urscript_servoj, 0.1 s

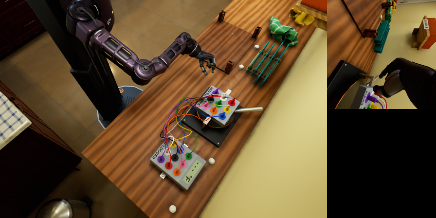R joints 62 29 -78 91 7 -79 21, 621 -138 178, 36 -68 -64, 88 47 0, 12, tips 13 22 104, 13 56 105, 5 36 65, -8 34 55, -18 33 50. Torso joints 800. Base. Camera 476 -764 942, -7 46 -89, 99 12 -2
servoj([1.0786, 0.4993, -1.3577, 1.5952, 0.1186, -1.3741, 0.3723])
rq_move(218)
set_thumb([0.013, 0.022, 0.104])
set_index([0.013, 0.056, 0.105])
set_middle([0.005, 0.036, 0.065])
set_ring([-0.008, 0.034, 0.055])
set_little([-0.018, 0.033, 0.050])
set_torso([0.800])
set_base([0.000, 0.000, 0.0000])

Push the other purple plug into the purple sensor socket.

servoj([1.0847, 0.3947, -1.4667, 1.5383, 0.0890, -1.4119, 0.4845])
rq_move(216)
set_thumb([0.013, 0.021, 0.105])
set_index([0.012, 0.057, 0.105])
set_middle([0.005, 0.036, 0.064])
set_base([0.000, 0.000, 0.0002])
